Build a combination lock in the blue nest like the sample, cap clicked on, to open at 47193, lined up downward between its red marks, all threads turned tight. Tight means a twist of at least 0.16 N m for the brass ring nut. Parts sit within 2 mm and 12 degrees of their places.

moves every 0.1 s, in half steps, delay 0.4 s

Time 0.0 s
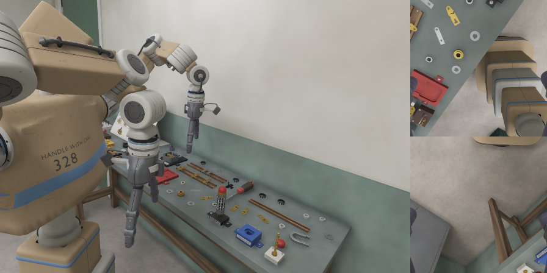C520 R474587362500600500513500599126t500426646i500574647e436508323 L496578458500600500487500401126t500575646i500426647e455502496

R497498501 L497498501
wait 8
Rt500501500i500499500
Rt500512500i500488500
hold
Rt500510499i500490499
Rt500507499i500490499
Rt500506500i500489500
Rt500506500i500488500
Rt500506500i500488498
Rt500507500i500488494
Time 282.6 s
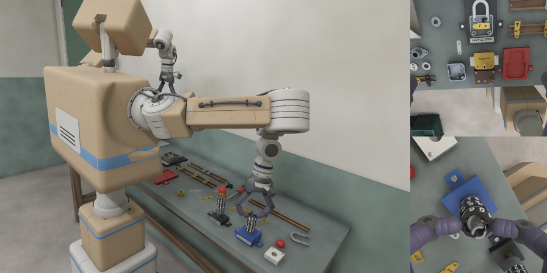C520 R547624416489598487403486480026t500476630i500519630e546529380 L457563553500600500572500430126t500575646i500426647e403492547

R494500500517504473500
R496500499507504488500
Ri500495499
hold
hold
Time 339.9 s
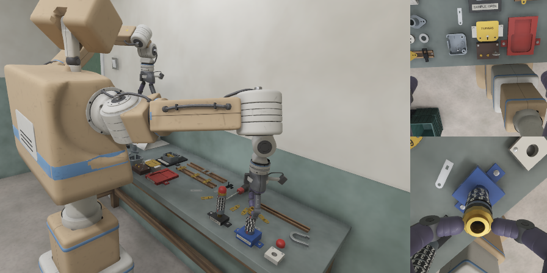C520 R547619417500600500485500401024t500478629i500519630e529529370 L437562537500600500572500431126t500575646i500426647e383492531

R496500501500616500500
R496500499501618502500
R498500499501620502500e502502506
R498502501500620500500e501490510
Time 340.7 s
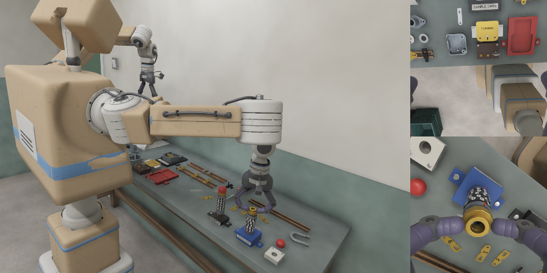C520 R547619417500600501405500530024t500478629i500519630e529532369 L437562537500600500572500431126t500575646i500426647e383492531

R498502499501620502500
R498500499500618500500
R496500499500618500500e502504506
R498500499500620500500e501494510
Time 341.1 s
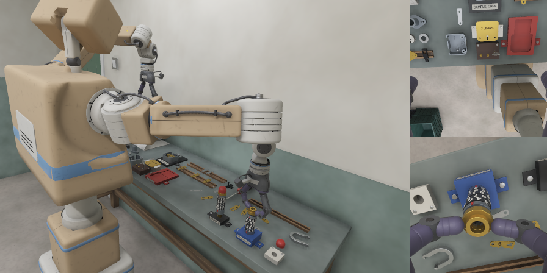C520 R548619417500600500460500592024t500478629i500519630e530532370 L437562537500600500572500431126t500575646i500426647e383492531

R498500499500618500500
R496500499500618500500
R496500499500610500500e502504506
R498500501500570500500
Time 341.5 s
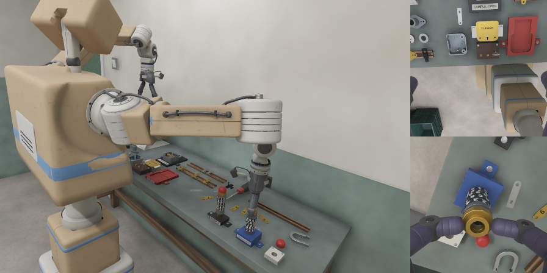C520 R548619417500600500545500590024t500478629i500519630e530532370 L437562537500600500572500431126t500575646i500426647e383492531

R498500501500528500500
hold
hold
Rt500502500i500496499
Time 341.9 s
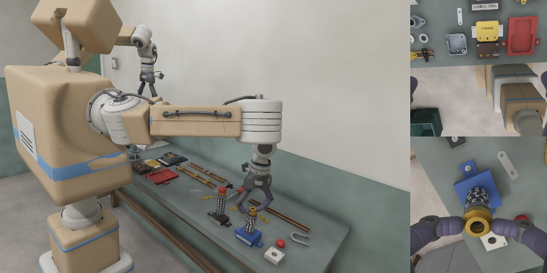C520 R548619416500600500596500527024t500478629i500519630e530532370 L437562537500600500572500431126t500575646i500426647e383492531

Rt500501500i500498500
Rt500499500i500501500
Rt500497500i500503500
Rt500496500i500504500
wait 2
Rt500500501i500502500
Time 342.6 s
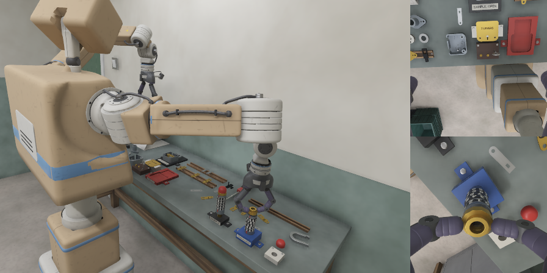C520 R548619416499600500599501516026t500477629i500520630e530532370 L437563537500600500572500431126t500575646i500426647e383492531

R496496499499492498500
R496498499499452498500
R496500499500408500500
R496498501500386500500i500501501
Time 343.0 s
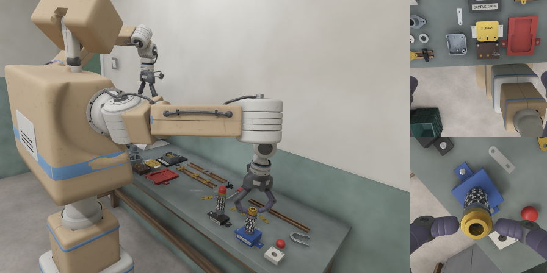C520 R548620417499600500599501515033t500473629i500524630e530532370 L437563537500600500572500431126t500575646i500426647e383492531

R496496501500382500500e501490510
R496496501500382500500
R496496501500382500500
R496498499500382500500e500488506
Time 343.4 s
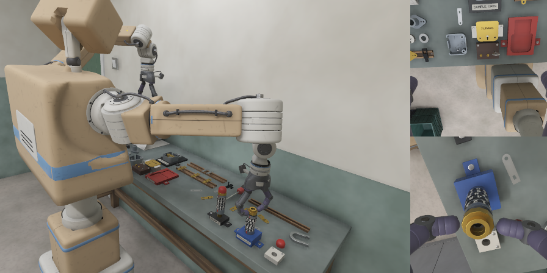C520 R548620416500600500582500557034t500474630i500525630e530532370 L437562537500600500572500431126t500575646i500426647e383492531

R496496499500382500500
R496496501500382500500
R496496501500380500500
R498496501500380500500
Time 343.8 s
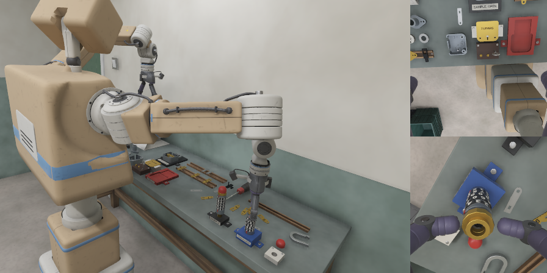C520 R547620417500600500510500600035t500474630i500526631e529530371 L437563537500600500572500431126t500575646i500426647e383492531

R498496499500382500500
R496498499500382500500
R496496499500382500500
R496496499500380500500
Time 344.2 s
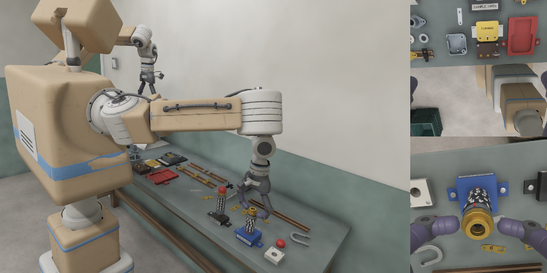C520 R547620417500600500430500571035t500474630i500526631e529528371 L437562537500600500572500431126t500575646i500426647e383492531

R496496499502380499500
R496496499502380499500
R498496499499380498500
R498498499499380498500e502504508
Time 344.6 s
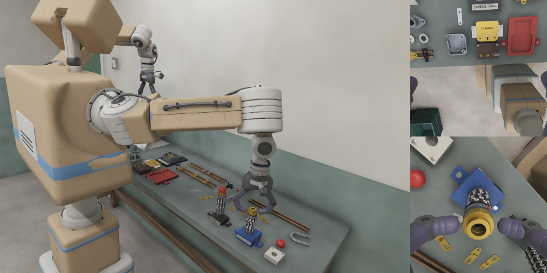C520 R547620417500600500400500493035t500474630i500526631e529528371 L437562537500600500572500431126t500575646i500426647e383492531

R498498499500380500500
R497498497500380500500
R498496499500382500500
R498496499500380500500e502508499
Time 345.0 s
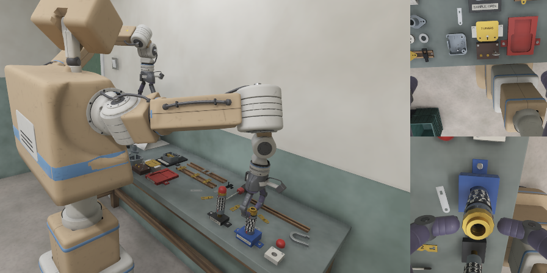C520 R547620416500600500441500419035t500474630i500526631e529527371 L437562537500600500572500431126t500575646i500426647e383492531

R498496501502388499500
R498496499500432500500
R496496501500474500500
hold
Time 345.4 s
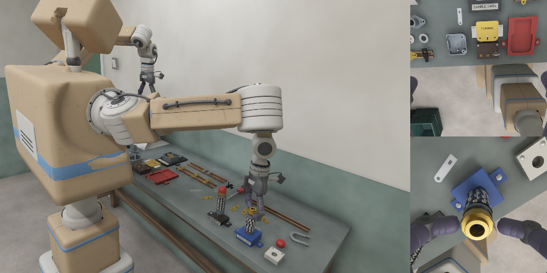C520 R547620416500600500526500403035t500474630i500526631e529527371 L437562537500600500572500431126t500575646i500426647e383492531

hold
hold
R498496499499498498500t500505500i500495500
R498496499499504498500
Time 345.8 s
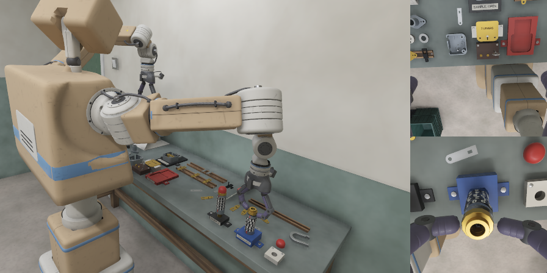C520 R547620416500600500563500422035t500474630i500526631e529528371 L437562537500600500572500431126t500575646i500426647e383492531

R496498499500546500500i500495500
R496498499500592500500t500499499i500499499
R496498499500616500500t500501498i500496497
R496496501500620500500t500503498i500493496
R496496501500620500500e502504506
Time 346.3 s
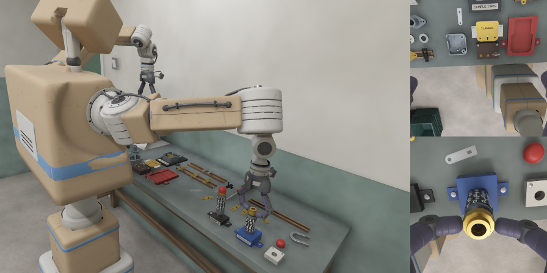C520 R547620416500600500559500420028t500478630i500522631e529528371 L437562537500600500572500431126t500575646i500426647e383492531

R498496501500622500500t500505499i500493498
R496496501500618500500
R496498501500618500500t500505498
R498498501500620500500t500505498i500493498
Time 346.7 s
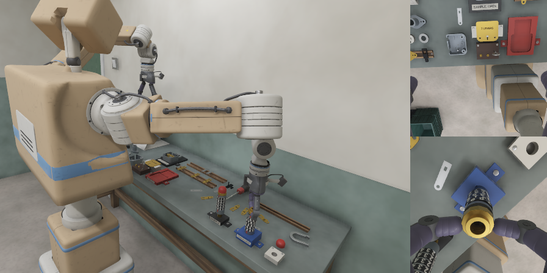C520 R547620416500600500480500402025t500478629i500520629e529530370 L437562537500600500572500431126t500575646i500426647e383492531

R498498499500622500500e502502506
R498496499500622500500
R496496499500620500500e501494510
R496498499500620500500
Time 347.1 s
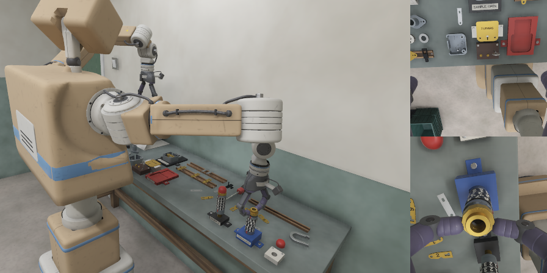C520 R547620417500600500413500452024t500479629i500519630e529532370 L437562537500600500572500431126t500575646i500426647e383492531

R496498501500620500500
R498498501500618500500
R498498499500618500500e501492510
R498498499500620500500
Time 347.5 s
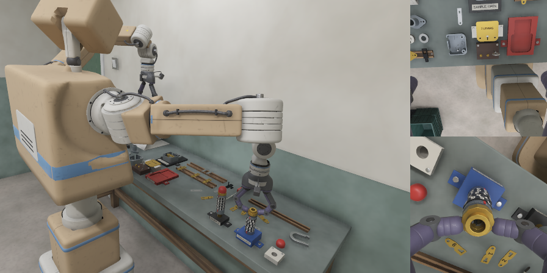C520 R547620417500600500407500537024t500479630i500519630e530532370 L437563537500600500572500431126t500575646i500426647e383492531

R496496499500618500500
R498498499500622500500
R498498499500620500500e501496504
R496498501500620500500
